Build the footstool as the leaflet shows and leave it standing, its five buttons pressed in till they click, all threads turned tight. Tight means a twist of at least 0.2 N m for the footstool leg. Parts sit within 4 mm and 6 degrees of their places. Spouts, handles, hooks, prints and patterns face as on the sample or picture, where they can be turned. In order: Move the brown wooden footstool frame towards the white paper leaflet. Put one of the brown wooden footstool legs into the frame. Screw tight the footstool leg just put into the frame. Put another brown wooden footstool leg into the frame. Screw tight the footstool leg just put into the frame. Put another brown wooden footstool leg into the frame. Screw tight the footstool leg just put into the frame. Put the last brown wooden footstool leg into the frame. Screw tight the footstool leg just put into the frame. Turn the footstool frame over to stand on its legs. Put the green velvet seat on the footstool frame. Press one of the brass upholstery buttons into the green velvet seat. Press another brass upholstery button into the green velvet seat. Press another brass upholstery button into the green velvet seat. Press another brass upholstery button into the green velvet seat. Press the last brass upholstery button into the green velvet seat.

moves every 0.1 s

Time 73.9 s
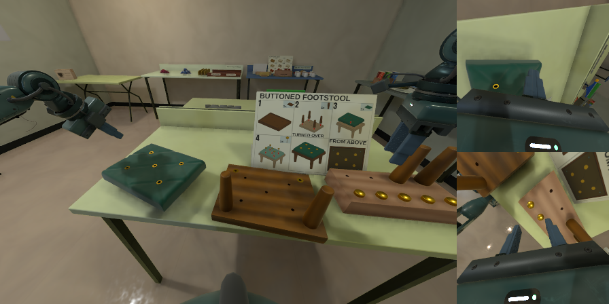C535 R597558325499600499546501589050e626528261 L404569369525584548538446575000e373543272

R548499520500451500500
R547499520500451500500
R547498520501451500500
R545498519501450500500
R543498518501451499500e493495513
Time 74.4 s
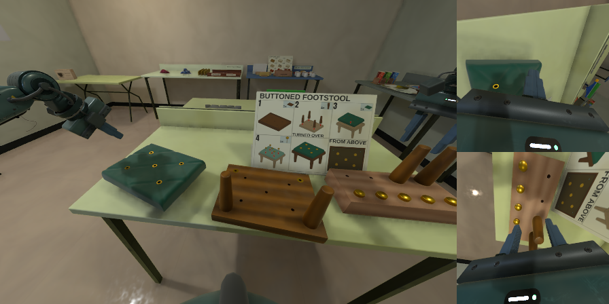C535 R622557335499600499461500592050e625529265 L404569369525584548538446575000e373543272

R536499516500449499500e491493513
R527498512500445500500e492494512
R515499508501454500500
R506499504501476499500
hold
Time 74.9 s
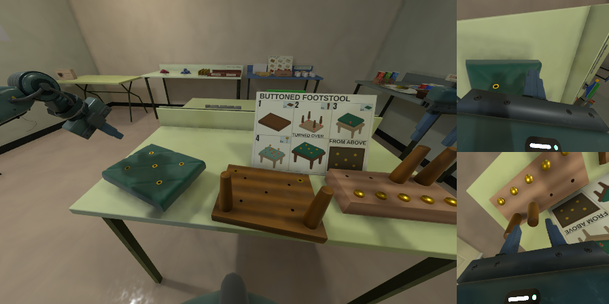C535 R632557339499600500412500547050e622528270 L404569369525584548538446575000e373543272

hold
hold
R500509500500500500494
R499519500
R500530500
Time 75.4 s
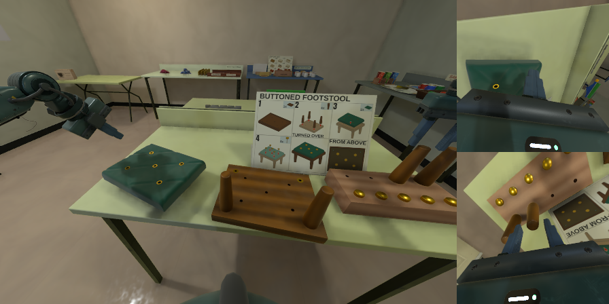C535 R632562339500600500411500546044e623529269 L404569369525584548538446575000e373543272

R499534500
R500531499
R500524499
R500513500
hold
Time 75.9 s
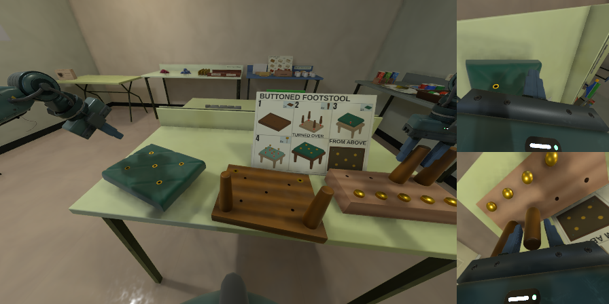C535 R632574339500600500411500546044e625535266 L404569369525584548538446575000e373543272

hold
R500499500500500500460
R500500500500500500460
R500500500500500500460
R500500500500500500466
hold
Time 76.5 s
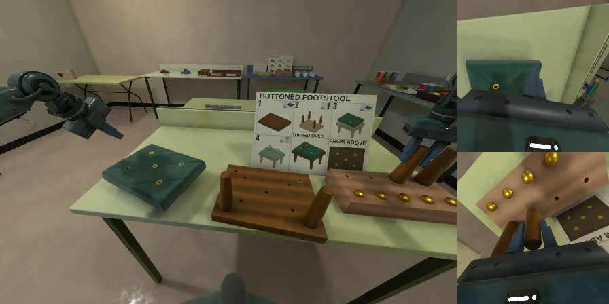C535 R632574339500600500411500546030e625535266 L404569369525584548538446575000e373543272

hold
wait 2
R500492500500494500500
R499484500500488500500
R495478500500486500500
R489477501500486500500
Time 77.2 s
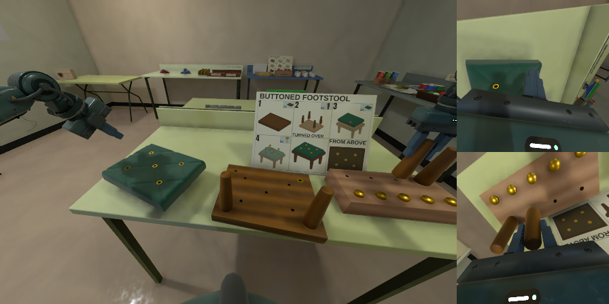C535 R630567339500600500405500532030e625533267 L404569369525584548538446575000e373543272

R474483503500486500500
R459491504500485500500e496493504
R447498504500485500500e495493507
R440500504500486501500
R439502504499486501500
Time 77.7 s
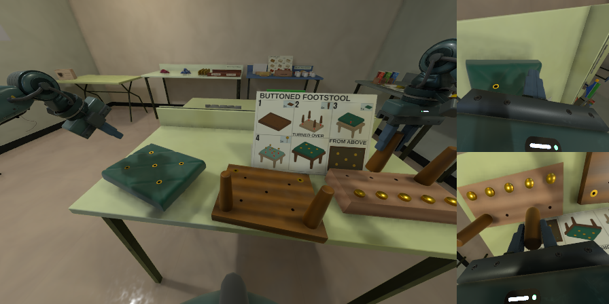C535 R609564341501600500400501508030e622529270 L404569369525584548538446575000e373543272

R438503505499486501500
R438503505500486501500
R440504504500486500500
R446507504500486500500e484494519
R451511504500485501500e484496518
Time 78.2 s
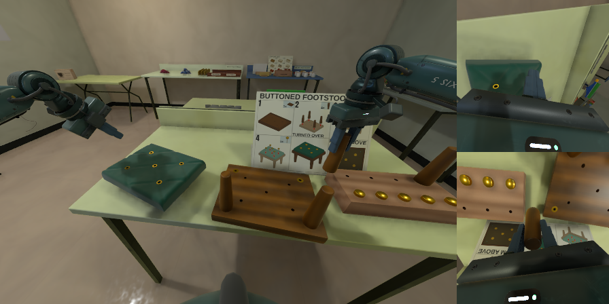C535 R575567343501600499402500480030e615527280 L404569369525584548538446575000e373543272

R457514503500485501500e485499517
R462516503500486501500
R471514502500486500500
R480511501500487500500
R491505501500492500500
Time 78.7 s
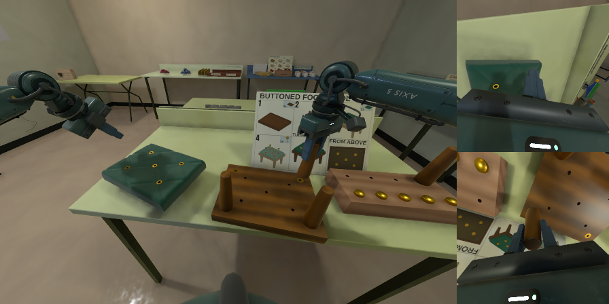C535 R559574344500600499410500456030e608528288 L404569369525584548538446575000e373543272

R497502500500497500500
hold
hold
R501500500
R501502501
R501504501
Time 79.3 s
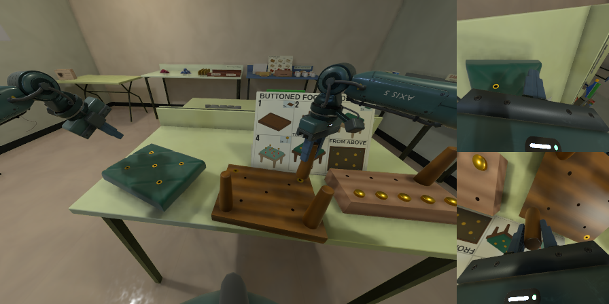C535 R559575345500600500411500455030e608528289 L404569369525584548538446575000e373543272

R501505501
R501506501
R500506500
R500506500
R500505500
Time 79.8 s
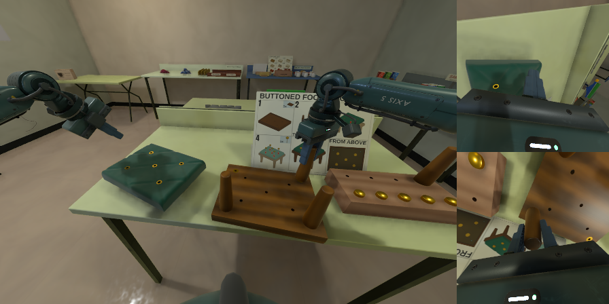C535 R559578345500600500410500455030e608530289 L404569369525584548538446575000e373543272

R500505500
R500505500
R500503500
R500501500
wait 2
R500502500500522500500
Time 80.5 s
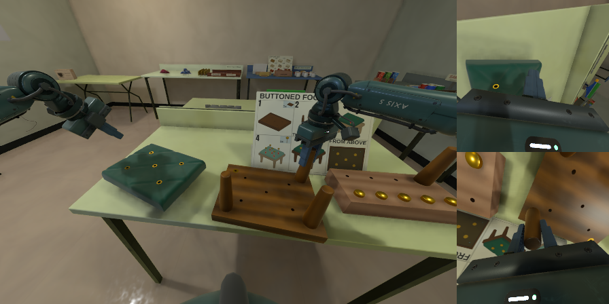C535 R559579345500600500411500455030e608531289 L404569369525584548538446575000e373543272

R500502500501545500500e501497498
R500502500501555500500
R501502500501556500500
R501502500500556499500e500495498
R501502500500557499500
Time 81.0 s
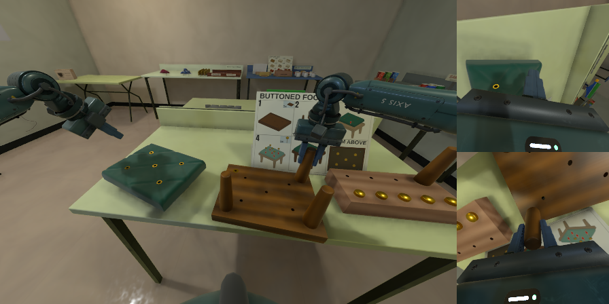C535 R559579345500600500410500543030e608529288 L404569369525584548538446575000e373543272

R501502500500557499500
R501502500500556499500e499494499
R501502499500557499500
R501502499500557499500
R501502499500556499500
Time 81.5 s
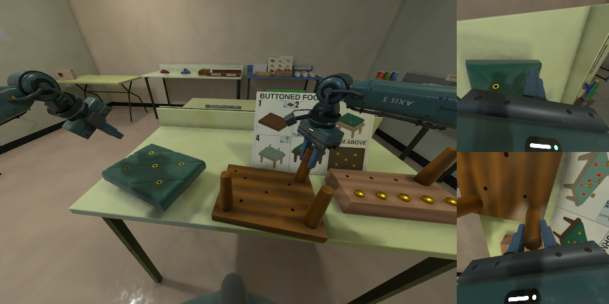C535 R559579345499600500480500598030e608526287 L404569369525584548538446575000e373543272

R501502499500556499500e498493499
R501502499500557499500
R500502499500557499500
R500502499500556499500
R500502499500556499500
